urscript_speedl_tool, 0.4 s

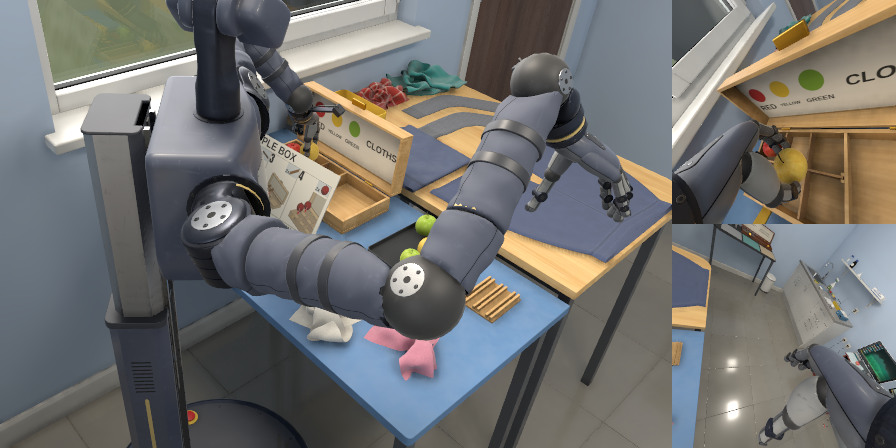R 380 525 777, 0 100 0, 100 0 9, 96, tips 15 -12 123, 21 106 124, 4 106 125, -13 107 122, -28 104 102. L -9 935 1595, 0 100 0, -16 0 -99, 48, tips 15 -15 124, 24 -78 125, 6 -78 125, -10 -43 56, -22 -42 51. Base. Camera 1061, 4 60 80, 100 -7 0

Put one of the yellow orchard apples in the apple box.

speedl(in_tool([0.000, 0.000, 0.000, 0.00, 0.00, 0.00]), a=5) # right
rq_move(0) # right
set_thumb([0.000, 0.000, 0.000]) # right
set_index([0.000, 0.000, 0.000]) # right
set_middle([0.000, 0.000, 0.000]) # right
set_ring([0.000, 0.000, 0.000]) # right
set_little([0.000, 0.000, 0.000]) # right
speedl(in_tool([-0.014, -0.109, 0.036, 0.00, 0.00, 0.00]), a=5) # left
rq_move(166) # left
set_thumb([0.000, 0.000, 0.000]) # left
set_index([0.000, 0.000, 0.000]) # left
set_middle([0.000, 0.000, 0.000]) # left
set_ring([0.000, 0.000, 0.000]) # left
set_little([0.000, 0.000, 0.000]) # left
set_base([0.000, 0.000, 0.000])
